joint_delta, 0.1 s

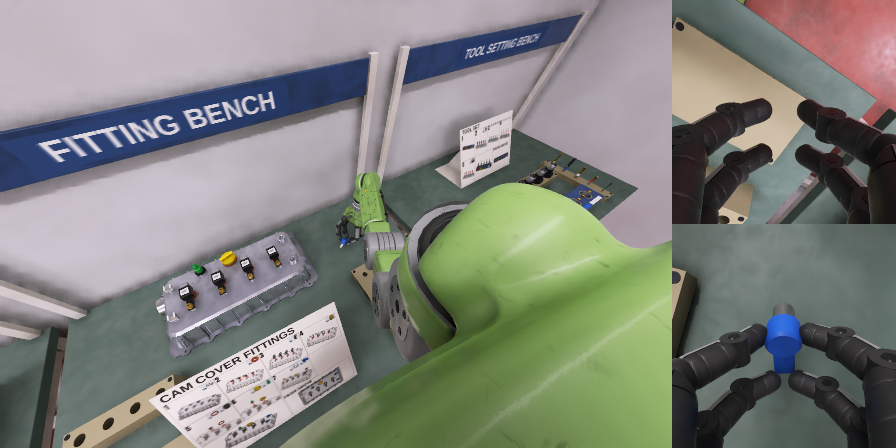R joints 37 22 28 38 147 134 85, 481 -408 49, -7 40 -91, 98 18 0, 19, tips 19 -17 146, 18 18 146, -18 10 144, -18 -10 144. L joints 76 -51 90 72 56 -143 -86, 153 490 167, 0 0 -100, -41 91 0, 16, tips 18 16 147, 18 -16 147, -18 -16 147, -18 17 147. Torso joints 847. Base. Head -38 52. Camera 92 -48 814, 49 -38 -78, -61 -79 0

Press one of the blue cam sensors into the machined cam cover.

R498479539509472541483485t500509496i500487495m500494497r500506497 L501500500500500500499501t500500500i500500500m500500500r500500500 B500500500
